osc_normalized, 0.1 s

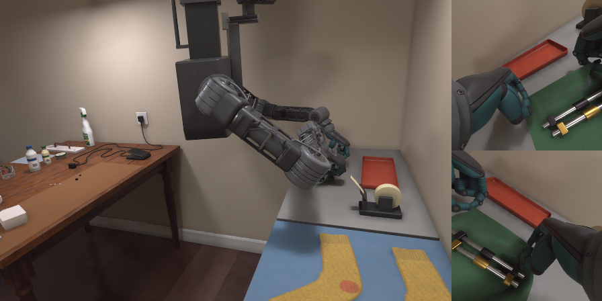R 469 1 29, -1 16 -99, 96 -26 -5, 0, tips 18 40 106, 19 54 107, 7 45 63, -10 43 56. L 538 149 37, -10 -12 -99, -91 42 4, 0, tips 18 -39 107, 19 -52 108, 7 -45 63, -10 -43 56. Base. Camera 96 -1162 561, -4 95 -32, 100 2 -8

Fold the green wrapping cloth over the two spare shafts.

[-0.048, 0.019, 0.021, -0.009, -0.031, -0.004, 0.99, 0.000, 0.000, 0.000, 0.000, 0.000, 0.000, 0.000, 0.000, 0.000, 0.000, 0.000, 0.000, -0.053, 0.020, 0.027, -0.015, -0.028, 0.005, 1.00, 0.000, 0.000, 0.000, 0.000, 0.000, 0.000, 0.000, 0.000, 0.000, 0.000, 0.000, 0.000, 0.000, 0.000, 0.000]
